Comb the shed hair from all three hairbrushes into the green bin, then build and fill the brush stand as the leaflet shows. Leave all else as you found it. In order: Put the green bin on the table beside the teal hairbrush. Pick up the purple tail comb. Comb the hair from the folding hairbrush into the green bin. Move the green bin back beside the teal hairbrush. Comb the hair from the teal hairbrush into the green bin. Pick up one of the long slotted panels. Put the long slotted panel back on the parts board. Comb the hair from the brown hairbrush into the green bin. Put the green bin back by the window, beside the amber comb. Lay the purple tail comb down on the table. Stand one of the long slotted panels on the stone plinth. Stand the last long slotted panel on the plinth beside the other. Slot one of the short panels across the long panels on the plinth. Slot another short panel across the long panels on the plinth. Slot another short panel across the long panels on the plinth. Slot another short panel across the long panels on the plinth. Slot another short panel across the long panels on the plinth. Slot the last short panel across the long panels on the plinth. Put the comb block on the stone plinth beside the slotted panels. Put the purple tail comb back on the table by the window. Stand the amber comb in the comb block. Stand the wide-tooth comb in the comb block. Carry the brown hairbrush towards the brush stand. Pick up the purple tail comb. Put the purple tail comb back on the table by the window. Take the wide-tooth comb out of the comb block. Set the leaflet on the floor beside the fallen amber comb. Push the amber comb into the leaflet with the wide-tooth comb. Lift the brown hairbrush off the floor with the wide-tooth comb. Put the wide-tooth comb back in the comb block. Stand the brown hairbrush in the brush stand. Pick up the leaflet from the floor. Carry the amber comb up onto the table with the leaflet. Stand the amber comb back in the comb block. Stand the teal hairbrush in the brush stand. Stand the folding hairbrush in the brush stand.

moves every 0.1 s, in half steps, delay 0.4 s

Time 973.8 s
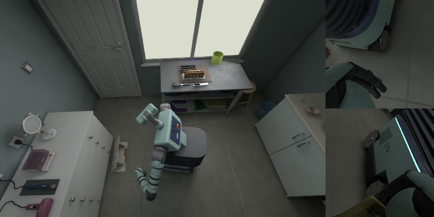C555 R481954466498599489573493432000t512533604i518544605m503546605e497848482 L429910308470587460444450434030t513482604i518440605m503439605e463819264

hold
R500496500
hold
hold
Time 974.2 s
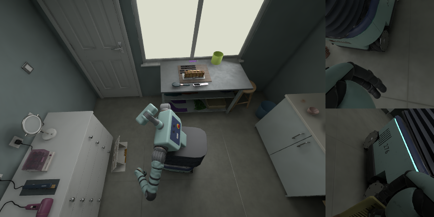C555 R481953466498599489573493432000t512533604i518544605m503546605e498847484 L429910308470587460444450434030t513482604i518440605m503439605e463819264

R499498499
R497498497
R498498496
R498498496t503509497i499493497m501496498
R498498496
hold
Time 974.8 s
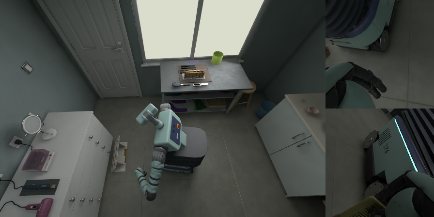C555 R481953466498599489573493432000t512533604i518544605m503546605e498847484 L429910308470587460444450434030t513482604i518440605m503439605e463819264

hold
R500498500
hold
hold
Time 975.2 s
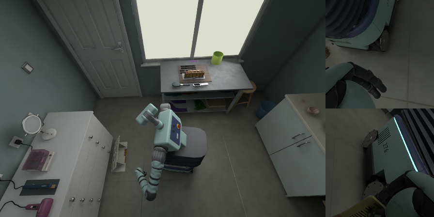C555 R480953465498599489573493432000t513533604i518544605m504546605e497848483 L428910308470587460444450434030t513482604i518440605m503439605e463819264

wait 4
R503496500
hold
R500496500
hold
hold
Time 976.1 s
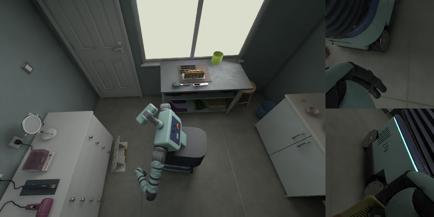C555 R480953465498599489573493432000t513533604i518544605m504546605e497848483 L428910308470587460444450434030t513482604i518440605m503439605e463819264

R500494500
R499494501
R499496504
R497498506
R497498506
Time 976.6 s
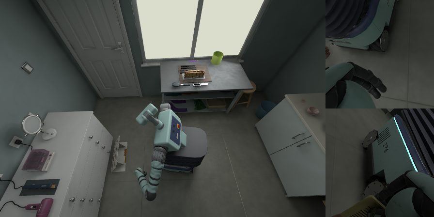C555 R480953465498599489573493432000t513533604i518544605m504546605e497847483 L429910308470587460444450434030t513482604i518440605m503439605e463819264

hold
hold
hold
R501498501
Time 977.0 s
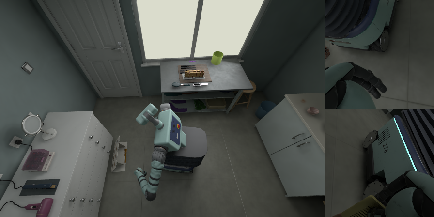C555 R480953466498599489573493432000t513533604i518544605m504546605e497847484 L429910308470587460444450434030t513482604i518440605m503439605e463819264

hold
R500500500
R500500500
R500500500
R500500500
R500500500
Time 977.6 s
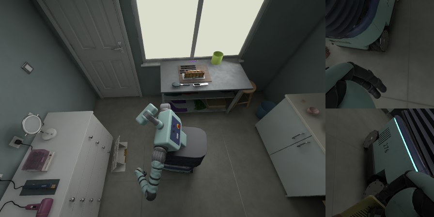C555 R480953466498599488573493432000t513533604i518544605m504546605e497847484 L429910308470587460444450434030t513482604i518440605m503439605e463819264

R500500500
R500500500
hold
R500498500
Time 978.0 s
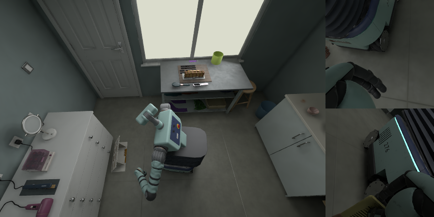C555 R480954466498599488573493432000t513533604i518544605m504546605e496848483 L429910308470587460444450434030t513482604i518440605m503439605e463819264

hold
R501498499
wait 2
R500498500
R500500500
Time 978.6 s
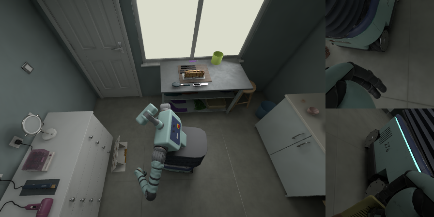C555 R480954466498599489573493432000t513533604i518544605m504546605e495848482 L428910308470587460444450434030t513482604i518440605m503439605e463819264

R501500501
R501500501
R501502499500500503500
R503502497502500504500
R510500495505500507500t501510497i499494498m500497499
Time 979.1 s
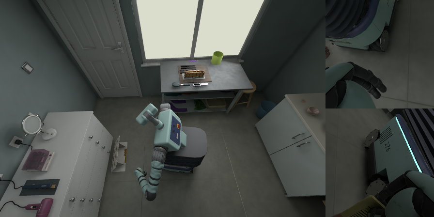C555 R480955466498599488573493432000t513533604i518544605m504546605e495848482 L429910308470587460444450434030t513482604i518440605m503439605e463819264

R514498494506500508500
R515498492506500511500
R514498491506500511500
R515500492506500511500
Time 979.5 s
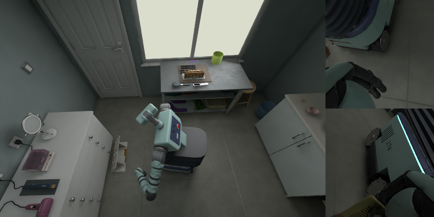C555 R480956466496599489573496432000t513533604i518544605m504546605e495849481 L428910308470587460444450434030t513482604i518440605m503439605e463819264

R515500492506500511500t501509497i500492497
R514498491506500511500
R512498492506500511500
R511500494508500512500
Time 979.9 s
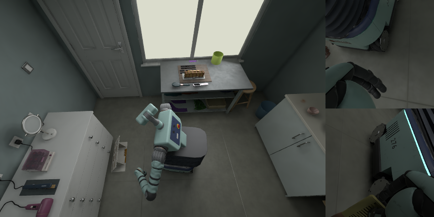C555 R483956464489599494573504432000t512534604i517545605m504546605e502847483 L429910308470587460444450434030t513482604i518440605m503439605e463819264

R510500492508500512500
R511500491506500511500
R510500492508500510500
R511500494508500510500
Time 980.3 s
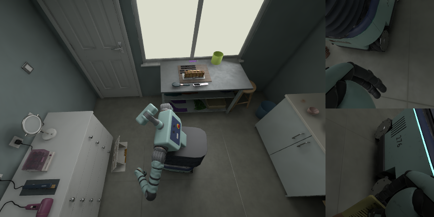C555 R485956463481598500572514433000t512534604i518545605m504546605e508846484 L429910308470587460444450434030t513482604i518440605m503439605e463819264

R510500492506500511500
R511500494508500512500
R508500494509500511500
R507498495506502508500
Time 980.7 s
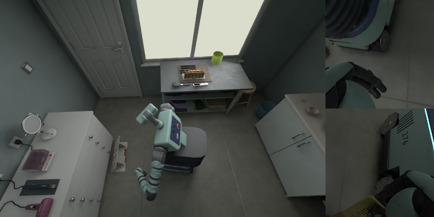C555 R487957461473596505571524434000t512534604i518545605m504546605e513845484 L429910308470587460444450434030t513482604i518440605m503439605e463819264

R506496497505502507500
R503494497503500506500
R500492500502500504500
R497492503
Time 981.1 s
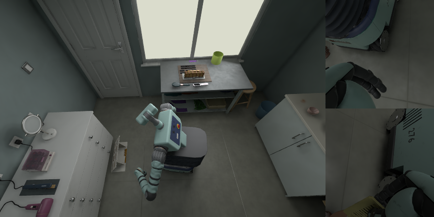C555 R489957460466593511569533435000t512533604i518545605m504546605e517844482 L429910308470587460444450434030t513482604i518440605m503439605e463819264

R499492501503500503500
R499492501
R499490501
R497488503
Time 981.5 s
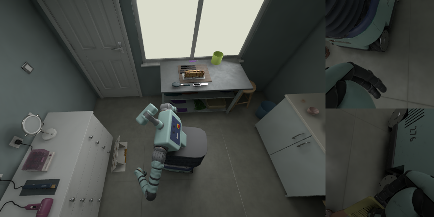C555 R489956460462592513567537436000t512533604i518545605m504546605e520844482 L429910308470587460444450434030t513482604i518440605m503439605e463819264

R496488504
R496486504500500503500
R496486502
R496486502
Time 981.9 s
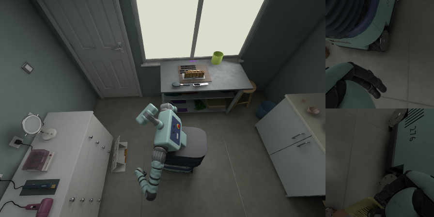C555 R489955460462591514567538436000t512533604i518544605m504546605e521843483 L429910308470587460444450434030t513482604i518440605m503439605e463819264

R496486504
R496486504
R497488503
hold
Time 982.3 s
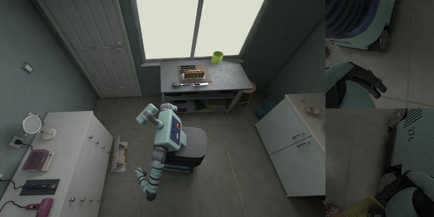C555 R488952461461591514567539436000t512533604i518544605m504546605e522842484 L429910308470587460444450434030t513482604i518440605m503439605e463819264

hold
hold
R497496500497500494500
R494496503494500489500
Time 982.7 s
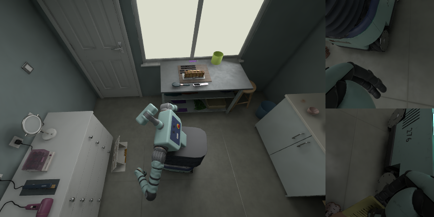C555 R487950462461591514567539436000t512533604i518544605m504546605e523840486 L429910308470587460444450434030t513482604i518440605m503439605e463819264

R490496508491500483500
R488494511488500481500
R485492511485500478500
R485494511485500478500
R485496511486500479500
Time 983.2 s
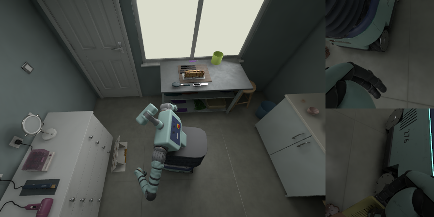C555 R486950462464593512568534435000t512533604i518544605m504546605e521840487 L429910308470587460444450434030t513482604i518440605m503439605e463819264

R486496509488500481500t502509496
R489498506489500485500
R492504506492498490500
R492508506495500493500
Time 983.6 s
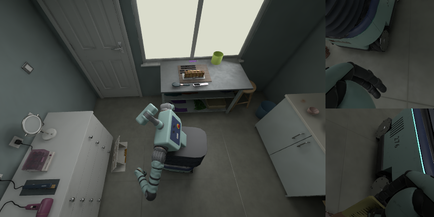C555 R484949464479598502572517433000t512533604i518544605m504546605e511841490 L428910308470587460444450434030t513482604i518440605m503439605e463819264

R493508505497500494500
R496504502
R497502503499500499500
hold
